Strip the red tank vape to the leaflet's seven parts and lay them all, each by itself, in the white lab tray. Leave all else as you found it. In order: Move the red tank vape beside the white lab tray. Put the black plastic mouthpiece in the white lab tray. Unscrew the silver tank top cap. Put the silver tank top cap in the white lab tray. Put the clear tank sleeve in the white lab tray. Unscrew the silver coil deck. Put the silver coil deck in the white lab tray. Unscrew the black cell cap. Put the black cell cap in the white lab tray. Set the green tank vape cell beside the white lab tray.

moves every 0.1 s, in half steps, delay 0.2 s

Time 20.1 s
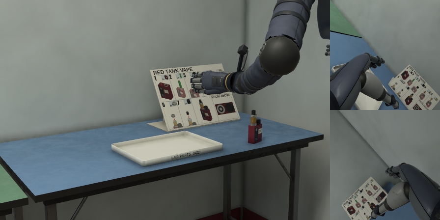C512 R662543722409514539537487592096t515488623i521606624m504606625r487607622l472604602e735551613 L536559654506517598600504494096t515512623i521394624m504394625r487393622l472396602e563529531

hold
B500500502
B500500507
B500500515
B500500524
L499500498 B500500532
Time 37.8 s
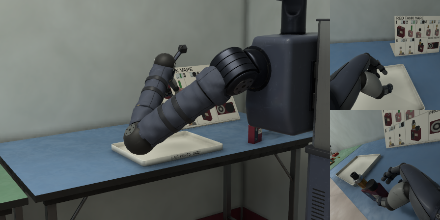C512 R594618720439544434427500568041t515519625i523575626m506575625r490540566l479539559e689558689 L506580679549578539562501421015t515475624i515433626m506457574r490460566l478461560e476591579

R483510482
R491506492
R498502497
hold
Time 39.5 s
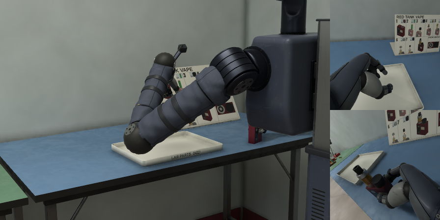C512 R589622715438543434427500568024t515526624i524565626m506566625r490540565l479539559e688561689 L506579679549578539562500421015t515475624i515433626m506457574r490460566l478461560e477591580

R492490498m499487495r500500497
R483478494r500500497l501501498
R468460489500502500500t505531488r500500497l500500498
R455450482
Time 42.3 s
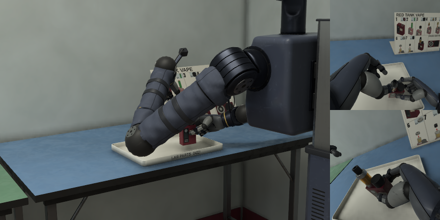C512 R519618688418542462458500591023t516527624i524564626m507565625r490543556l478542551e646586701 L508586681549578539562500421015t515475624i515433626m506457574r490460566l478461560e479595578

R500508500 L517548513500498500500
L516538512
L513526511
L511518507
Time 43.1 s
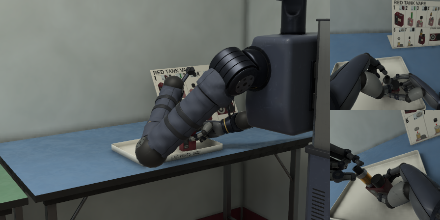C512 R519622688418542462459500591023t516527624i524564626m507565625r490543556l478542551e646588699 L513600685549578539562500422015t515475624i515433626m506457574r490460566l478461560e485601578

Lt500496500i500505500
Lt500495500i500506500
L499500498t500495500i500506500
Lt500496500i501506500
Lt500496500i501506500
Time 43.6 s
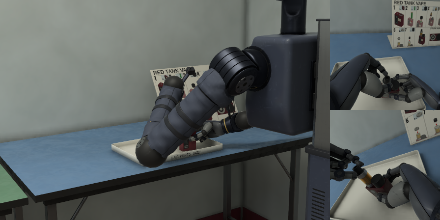C512 R519622688418542462459500591023t516527624i524564626m507565625r490543556l478542551e646588699 L513600685549578539562500422008t515470624i515438626m506457574r490460566l478461560e485601578

Li501506500
Lt500500499i500503499
Lt500493498i501510497m500500499r500500499l501500499
Lt501485495i502516493m500500497r500500497l501500497
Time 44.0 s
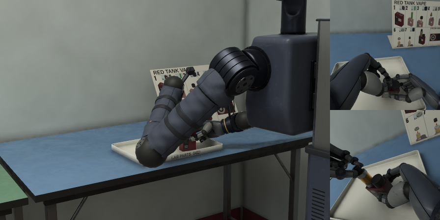C512 R519622688418542462459500591023t516527624i524564626m507565625r490543556l478542551e646588699 L513600685549578539562500422005t515469624i516441627m506457574r490460566l478461560e485601578

Lt502479493i504520491
Rt505532487m499488495 L500498500t502480493m500500497r500500497
L500490500t502480493i503519492m500500497r500500497l501500498
L500480500m500500497l501500498
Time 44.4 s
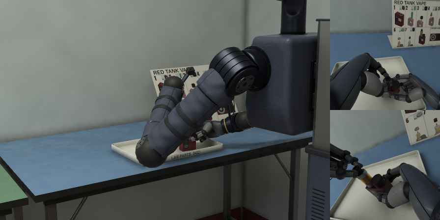C512 R519621688418542462459500591023t516527624i525564626m507565625r490543556l478542551e646588699 L513600685549578539562500422002t515467624i519443625m506457571r490460563l479461557e485601578

L499466498502502499500m500500497r500500497l500500498
L493458500502506499500t506481493m500500497r500500497l500500498
L476470502498518501500
L462492506498530501500m500500497r500499497l500499498
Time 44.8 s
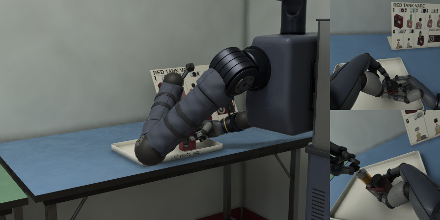C512 R519622688418542462459500591023t516527624i525565626m506565625r490543556l478542551e646588699 L512594685550578539561500421002t514467624i516443625m506456568r490460560l479461554e483599580

L451500508500536500500
L451502508500538500500t502481494m500500497l500499498
L456504507500538500500
L460514507502538499500m500499498r499499499l500499499
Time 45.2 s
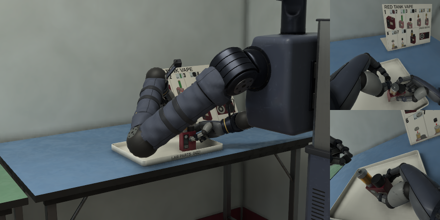C512 R519622688418542462459500591023t516527624i524565626m506565625r490543556l478542551e646588699 L505593686556578527543500410002t516467624i516443625m506456565r490459557l479460552e479594580

L471540505502538499500
L481566504500538500500
L489584504500536500500t503481493r500498499l500499500
L493590504501536502500
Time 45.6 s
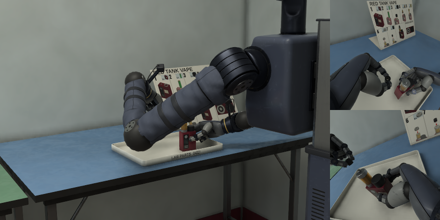C512 R519622688418542462459500591023t516527624i524565626m506565625r490543556l478542551e646588699 L498599687562578510516500401003t515467624i516443625m507455563r490458556l478459551e476590583

L498592504501530502500
L497586502501520502500
L498574501500510500500
L500558500
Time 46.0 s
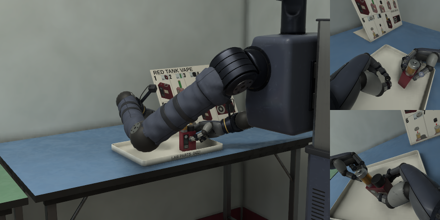C512 R519622688418542462459500591023t516527624i524565626m506565625r490543556l478542551e646588699 L496620687563578495491500400003t515467624i516443625m507455563r490457556l478458551e482593590

Rt504532488 L500540500499500503500
L499526498499500503500
hold
L502502499
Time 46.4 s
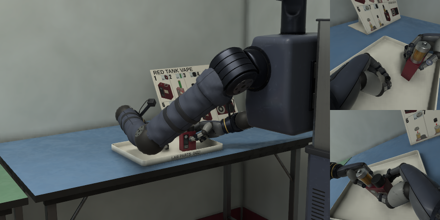C512 R519622688418542462459500591023t516527624i524565626m506565625r490543556l478542551e646588699 L496629687562578493490500401003t515467624i516443625m507455563r490457556l478458551e484595591

hold
hold
Lt502486496i502515495
Lt501495499i501505499
Lt500501500i500499500
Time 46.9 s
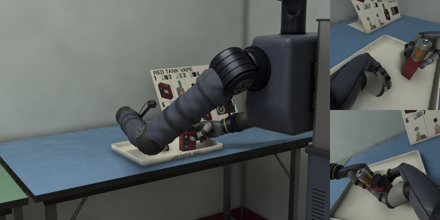C512 R519622688418542462459500591023t516527624i524565626m506565625r490543556l478542551e646588699 L496630687562578493490500401003t515467624i516443625m507455563r490457556l478458551e484596591

L500500500t500502500i500498500
L500488500500502500500t500503499i500497499
L500472500503504501500t500504500i499496500
L500446500503506501500t500510500i499489499m500501505r500502504l501502503
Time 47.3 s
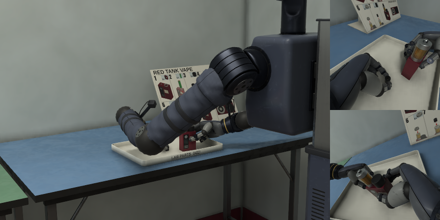C512 R519622688418542462459500591023t516527624i524565626m506565625r490543556l478542551e646588699 L496630687562578493490500401006t515469624i516440626m507455563r490457556l478458551e484595591

L500428500504508502500t500507501i499490500m500501504l500501503e478472506
L501414502504510502500m500501508r500502507l500501504
L503412501504512502500r500500504l500501502
L506418499506518506500m500500506r500500503l501502504
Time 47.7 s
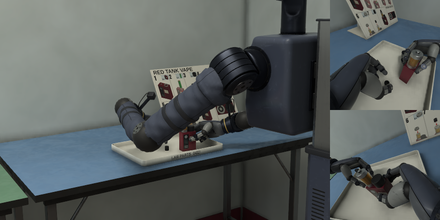C512 R519622688418542462459500591023t516527624i524565626m506565625r490543556l478542551e646588699 L496618687561579492485502401019t515477624i515430625m507456567r490459559l478459554e480590592

L513432499510524510500m500500502r500500502l501501504
L521452500511530512500m500500502r500500502
L522468499513532514500m500500502r500500502
L522478499513532514500l500500501
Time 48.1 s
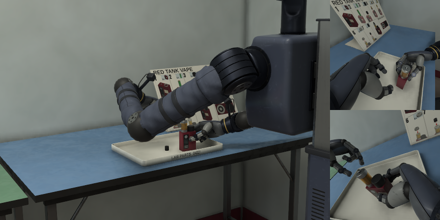C512 R519622688418542462459500591023t516527624i524565626m506565625r490543556l478542551e646588699 L498602687555583489470507405020t515477625i515429625m507457573r490459563l479461558e478584597

L523478500513532514500r500501501
L523478500513532514500r500501501
L524482498513532514500
L524486498513532514500
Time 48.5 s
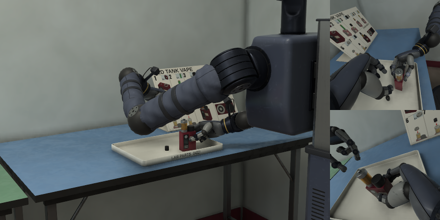C512 R519622688418542462459501591023t516527624i524565626m506565625r490543556l478542551e646588699 L502597687543589485448511415020t515477625i515429625m507457574r490459565l478461559e479581602

L522488499513532514500
L522490499513532514500
L524492498513534514500
L524494498511532512500
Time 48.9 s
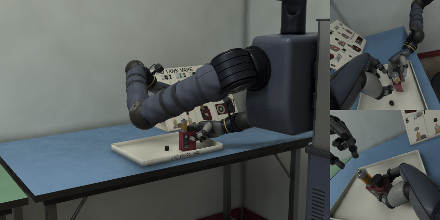C512 R519622688418542462459500591023t516527624i524565626m506565625r490543556l478542551e646588699 L506594686532594485431512429020t515477625i515429625m507457574r490460566l478461559e480579605

L524494498511532512500
L521498497513532514500
L521502497514532513500
L517512497514532513500
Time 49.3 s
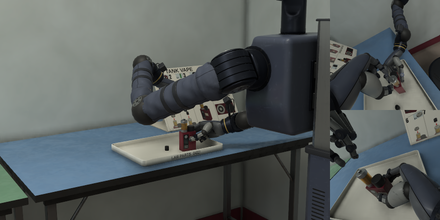C512 R519622688418542462459501591023t516527624i524565626m506565625r490543556l478542551e646588699 L510593686519597487415510449020t515477625i515429625m507457574r490460566l478461559e481577609

L512526497513532514500
L506534499511530512500
L503536498509528511500
L501530497508522509500
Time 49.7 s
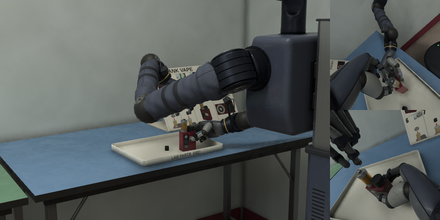C512 R519622688418542462459500591023t516527624i524565626m506565625r490543556l478542551e646588699 L514596686507600494404505471020t515477625i515429625m507457574r490460566l478461559e483576612

L501520497506522506500
L502510499504550502500e502460527
L503504501500576500500e504424546
Rt503532488 L498498501500556500500
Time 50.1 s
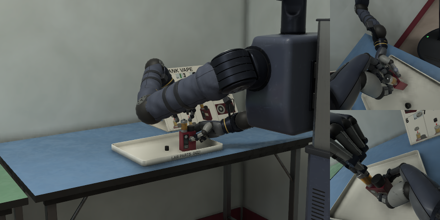C512 R519622688418542462459500591023t516527624i524565626m506565625r490543556l478542551e646588699 L514603685500600500400500494020t515477625i515429625m507457574r490460566l478461559e484574615

hold
hold
L499500498500500500500
hold
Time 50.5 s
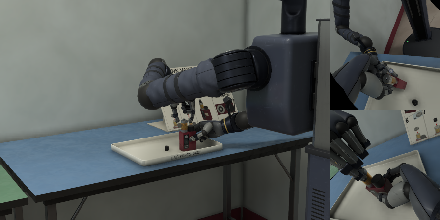C512 R519622688418542462459501591023t516527624i524565626m506565625r490543556l478542551e646588699 L514603686500600500403500526020t515477625i515429625m507457574r490460566l478461559e485567619

L503500501t500495500i500504500
Lt500494500i500505500e495490499
Li500505500
Lt500495500i500505500e492486498
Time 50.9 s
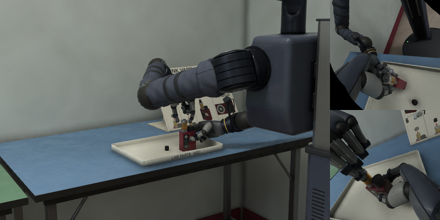C512 R519621688418542462459501591023t515527624i524565626m506565625r490543556l478542551e646588699 L514603686500600500404500526017t515475625i515430625m507457574r490460566l478461559e485566619

Lt500495500i500505500
Lt500499500i500502500e495488499
Lt501490497i502511497m500500498r500500499l501500499
Lt502479492i503521492m500500497r500500497l501500497e494488497
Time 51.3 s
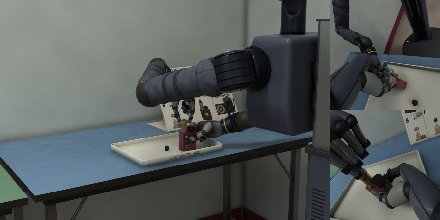C512 R519621688418542462459501591023t515527624i524565626m506565625r490543556l478542551e646588699 L514603686500600500403500526011t515471625i515434626m507457574r490460566l478461559e484564619

L500500500500498500500t503472488i505528488m500500497
L500500500500490500500t503473489i505526489m500500497r500500497
L500500500500480500500t503472489i505527488m500500497r500500497l501500498
L500498500500464500500i505527489m500500497l501500498e477506469
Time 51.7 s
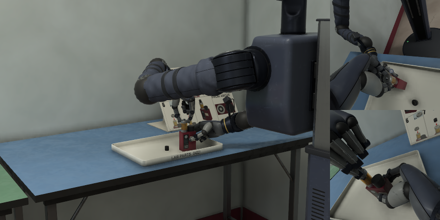C512 R519621688418542462459501591023t515527624i524565626m506565625r490543556l478542551e646588699 L514603686500600500403500526008t515470624i515436625m507457572r490460563l479461557e483562619

L499500498500446500500m500500497r500500497l500500498
L499500498500430500500t505472489m500500497r500500497l500500498
L499498498502420499500
L500498500502408499500m500500497r500499498l500499498e460510426
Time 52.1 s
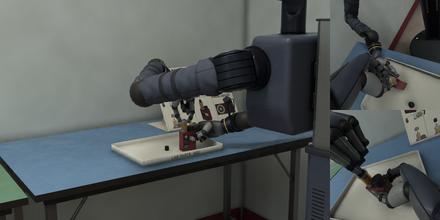C512 R519621688418542462459501591023t515527624i524565626m506565625r490543556l478542551e646588699 L514603686500600500400500500008t513470624i515436625m507457568r490460560l479461555e478564613

L500500500500398500500
Rt504532487 L499498498500398500500
L502498499502404499500t505472489m500499498r499499499l500499499
L502500499502406499500
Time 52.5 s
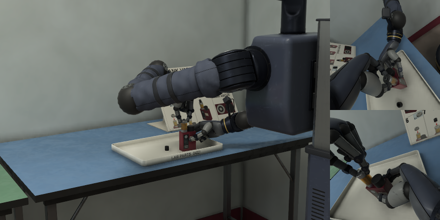C512 R519621688418542462458501591023t515527624i524565626m506565625r490543556l478542551e646588699 L514603686500600499427499432008t514470624i515437625m507456565r490459558l479460552e469566596

L502500499500408500500
L502500499500404500500r500499499l500499499
L501500502500398500500
L501500502500394500500
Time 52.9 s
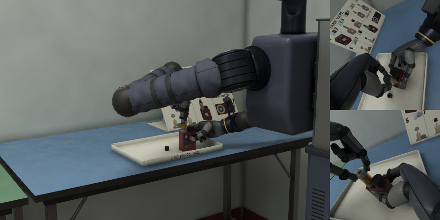C512 R519621688418542462458501591023t515527624i524565626m506565625r490543556l478542551e646588699 L514603685500600500486500401009t515470624i515437625m507455563r490459557l478459552e469567594

L501500502498392501500
L501500502498392501500e553514580
L502500499498392501500e555494583
L502500499498396501500e547462581
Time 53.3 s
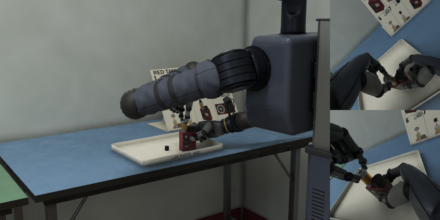C512 R519622688418542462459501591023t516527624i524565626m506565625r490543556l478542551e646588699 L514603686501600500559500420009t515470624i515437625m507455563r490458556l478458551e477571607

L503500501498408501500e532420574
L500500500496430500500e523412559
L499498498496464500500
L499498498497488499500
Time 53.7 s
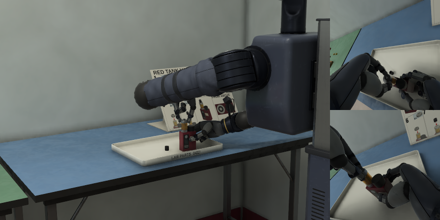C512 R519621688418542462459501591023t516527624i524565626m506565625r490543556l478542551e646588699 L514603686500600502597500477009t515470624i515436625m507455563r490458556l478458551e484559622

Le502494503
hold
hold
Lt502484495i503515495e498492501
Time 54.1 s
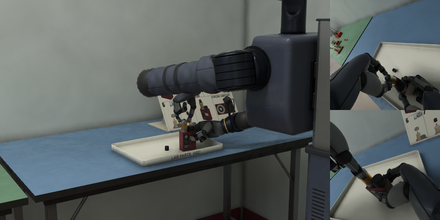C512 R519621688418542462459501591023t515527624i524565626m506565625r490543556l478542551e646588699 L514603685500600500599500487009t515470624i515437625m507455563r490458556l478458551e485557623

L500500500500502500500t500498500i500501500
L500500500500504500500t500501500i500499500e495482499
L500500500500512500500t500503500i499498500e492468498
L500500500500538500500t500503500i500497500e477454484
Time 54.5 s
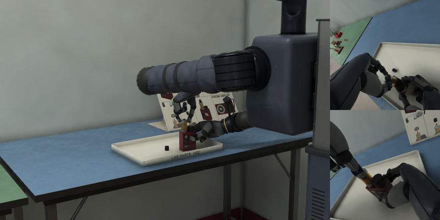C512 R519622688418542462459501591023t516527624i524565626m506565625r490543556l478542551e646588699 L514603686500600500599500486010t515470624i516436625m507455563r490458556l478458551e485556623

L499500498500568500500t500506500i500495500m500501502r500501502l500501501e459458461
L501498497500588500500i500495500m500501506r500500504l501502503
L501498497500598500500t500503500i500497500r500501503l501502506
L499500498500602500500m499500506r500501506l500500504
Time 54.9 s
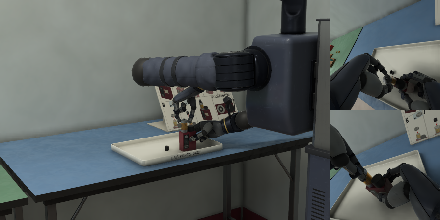C512 R519621688418542462459501591023t516527624i524565626m506565625r490543556l478542551e646588699 L514603686500600500592500460015t515474624i515432625m507456563r490458556l478458551e480548619

L499500498500604500500m499500506r500501505l500501503
L500498500501602497500l500500502
L500498500501598497500m500500502r500500502
L498498501502590499500m500500501r500500502l500500502e480486458
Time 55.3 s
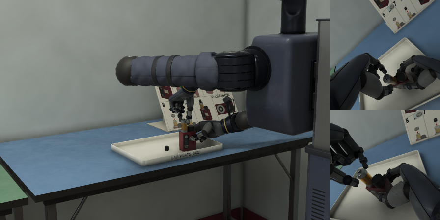C512 R519621688418542462459501591023t516527624i524565626m506565625r490543556l478542551e646588699 L514603685499600499541500409020t515477624i515429625m506457571r490460563l478460556e469546604

L498498501502582499500
Rt505532487i496481493 L499498503502578499500
L498498501502576499500l501500501
L498500501501574497500
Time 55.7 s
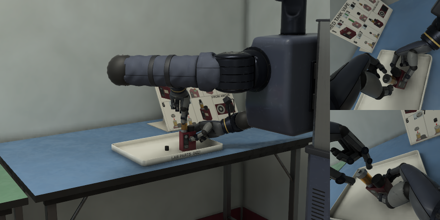C512 R519621688418542462459500591023t515527624i524565626m506565625r490543556l478542551e646588699 L514603685499600499469499405019t515477624i515429625m506457573r490460566l478461559e465544595

L500500500500578500500e514550524
L500500500500588500500
L500502500500596500500
L501500502500602500500
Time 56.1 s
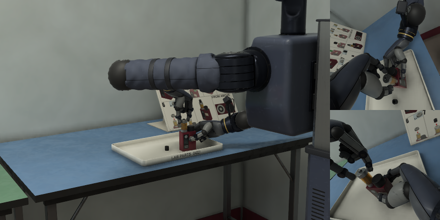C512 R519621688418542462459500591023t516527624i522565626m506565625r490543556l478542551e646588699 L514603685499600500423500436019t515477624i515429625m506457574r490460566l479461559e467552600

L503500501500600500500
L501500502500590500500
L500500500498570501500e545488557
Rt504532487i499482494 L499498498499538503500
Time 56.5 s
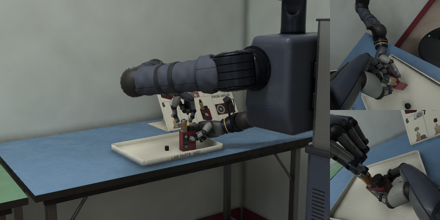C512 R519621688418542462459500591023t516527624i522565626m506565625r490543556l478542551e646588699 L514603686501600500400501502019t515477624i515429625m506457574r490460566l479461559e477555615

hold
hold
R500500500 L500502500
hold
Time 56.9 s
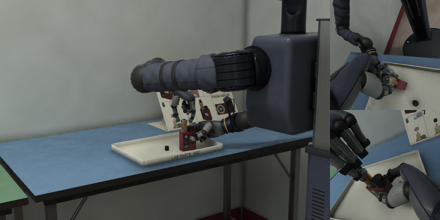C512 R519621688418542462459500591023t516527624i524565626m506565625r490543556l478542551e646588699 L514602685500600500404500526019t515477624i515429625m506457574r490460566l479461559e480553619

L500500500
L500500500
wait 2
Lt500495500i500505500
L499500503
Lt500495500i500505500
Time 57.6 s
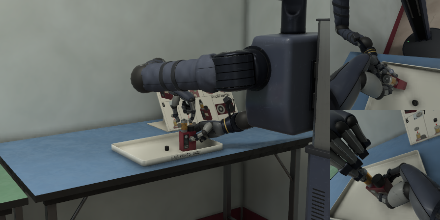C512 R519622688418542462459500591023t516527624i524565626m506565625r490543556l478542551e646588699 L514603686500600500403500526019t515477624i515429625m506457574r490460566l479461559e480553619

L500500500t500495500i500505500
Lt500496500i500505500
Lt500501500i500506500
Lt500494498i500506498
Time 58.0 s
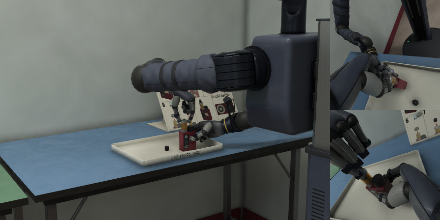C512 R519622688418542462459500591023t516527624i524565626m506565625r490543556l478542551e646588699 L514603686500600500403500526011t515472625i515434626m506457574r490460566l479461559e481553619

L500500500500496500500t501487496i501512496m500500498r500500497l500500498
L500500500500482500500t502481494i503516494m500500497
L500500500500464500500r500500497l501500497
L500500500500442500500t502482495i503516495m500500497r500500497
L499500498500420500500m500500497r500500497l501499498e452500433
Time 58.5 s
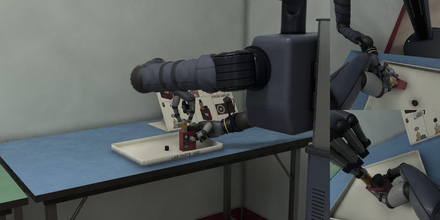C512 R519622688418542462459500591023t516527624i524565626m506565625r490543556l478542551e646588699 L514603686500600500402500517009t515471624i516437625m506457572r490460563l479460558e478554616

L499500498502404499500m500500497r500500497l500500498
L499500498502398499500e454480425
L500500500502404499500t504483495m500500497r500500497l500500498e465462439
L500500500502416499500
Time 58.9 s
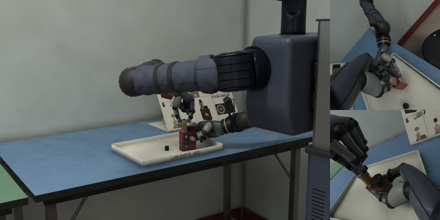C512 R519621688418542462458500591023t516527624i524565626m506566625r490543556l478542551e646588699 L514603686500600500409499458009t513470624i516436625m506457568r490460560l479460555e468553602

L502500499502422499500
L502500499500424500500t505483495m500499497r500499498l500499498e492482482
L502500499500424500500e497500495
L502502499500422500500
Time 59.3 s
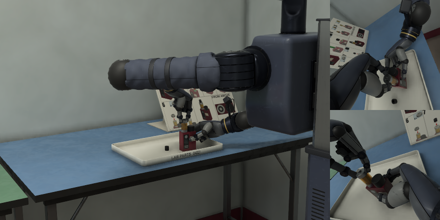C512 R519622688418542462458500591023t516527624i524565626m506566625r490543556l478542551e646588699 L514603686500600500450500413009t514470624i516436625m506457566r490460558l479460553e465546595

L501500502500416500500m500499499r499499499l500499499
L501500502500410500500
L501500502500402500500
L503500501498394501500r500498499
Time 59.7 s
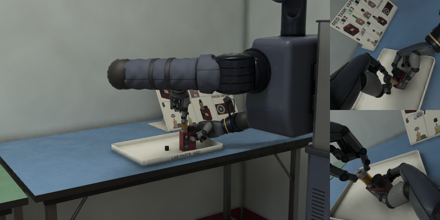C512 R519621688418542462458500591023t515527624i524565626m506566625r490543556l478542551e646589700 L514603686500600500507500400010t515470624i516436625m506455563r490459556l478459551e466547598

L501500502498388501500e552510585
L501500502498386501500
L503502501498394501500e564496583
L503502498497406502500e562468575
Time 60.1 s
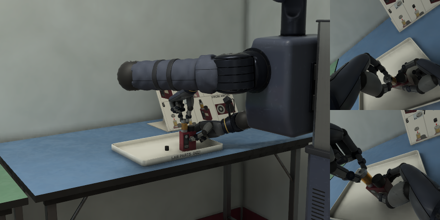C512 R519621688418542462459500591023t516527624i524565626m506566625r490543556l478542551e646588699 L514602686501600501575500433010t515471624i516436625m506455563r490457556l478458551e476550614

L502500499497434502500e544456551
L500500500497468502500
L500500500
L502500499
